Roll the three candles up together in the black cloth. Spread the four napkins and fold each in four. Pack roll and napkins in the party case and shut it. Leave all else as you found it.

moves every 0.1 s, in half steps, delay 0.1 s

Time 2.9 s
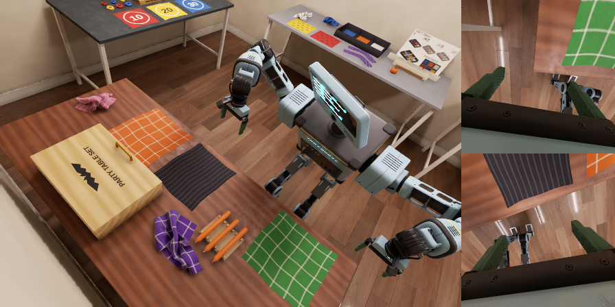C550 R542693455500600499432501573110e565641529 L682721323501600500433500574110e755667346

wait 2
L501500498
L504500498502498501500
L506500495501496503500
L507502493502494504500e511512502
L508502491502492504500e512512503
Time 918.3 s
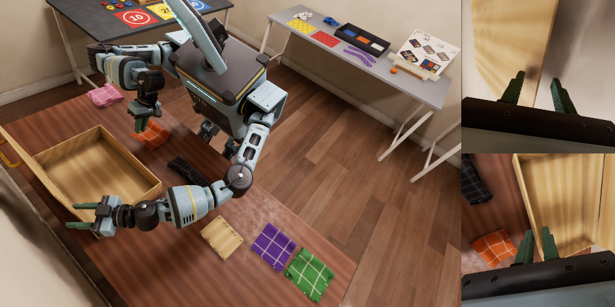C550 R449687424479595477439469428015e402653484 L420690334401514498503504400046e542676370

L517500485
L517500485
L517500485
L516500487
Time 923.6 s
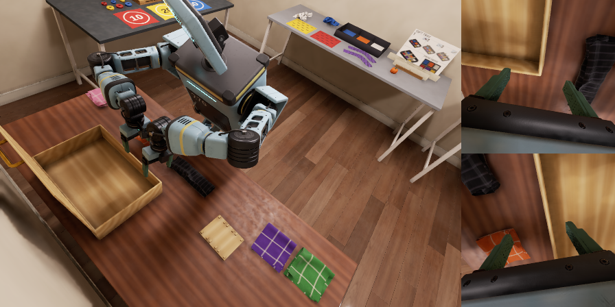C550 R444714427499600498435498424092e398667490 L469715399495599489573511567092e539636374

R500508500501500498500 L506510523516484494500
R498506499501500498500 L505506518511488495500
R497504501 L502504511507492497500
L501502506
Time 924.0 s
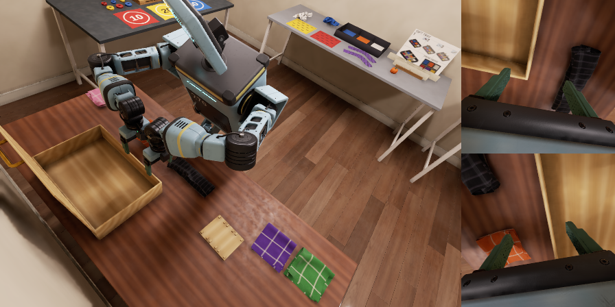C550 R444715427500600500435500424092e398668490 L470717404500600499565501576092e538639373

hold
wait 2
B498502500
B494506500
B489513500
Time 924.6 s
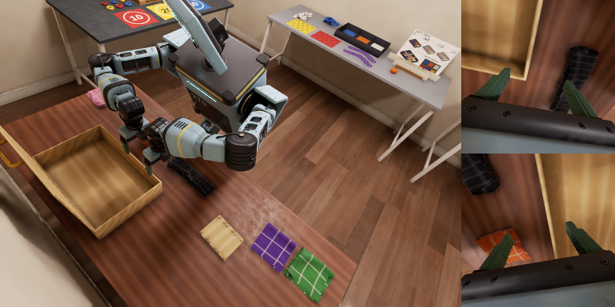C550 R444715427500600500435500424092e398668490 L471717404500600499565501576092e538639373

L504500501 B483520500
R506498499 B478526500
B474530500
B471532500
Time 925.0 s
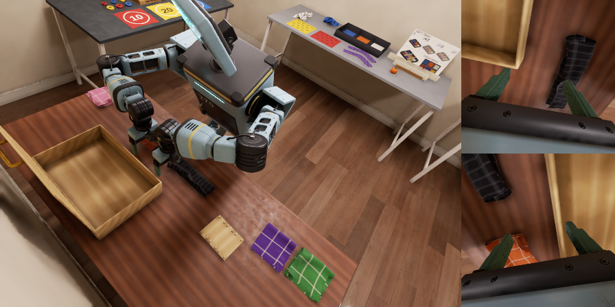C550 R456715427500600500435500424092e413668490 L483717404500600499565501576092e553639374

B470534500
B471533500
B472532499
B474529499
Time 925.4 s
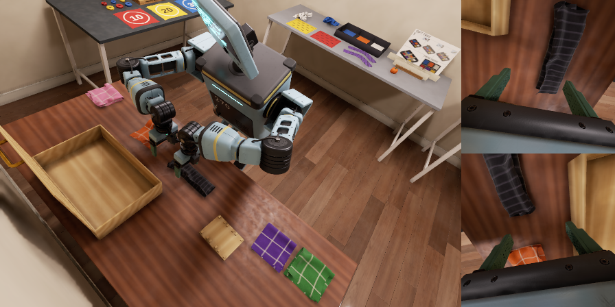C550 R474715428500600500435500424092e428668490 L501717405500600499565501576092e567639374

B478525500
B483520500
B488513500
B494506500
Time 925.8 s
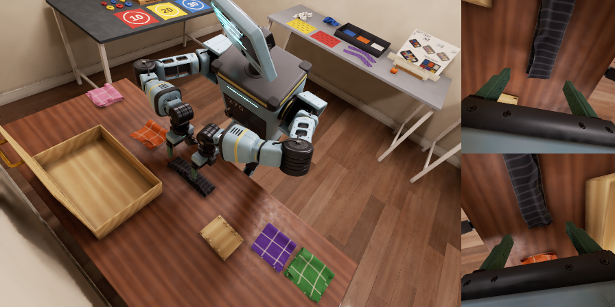C550 R490715428500600500435500424092e445668491 L517717405500600499565501576092e584639374

hold
hold
hold
hold
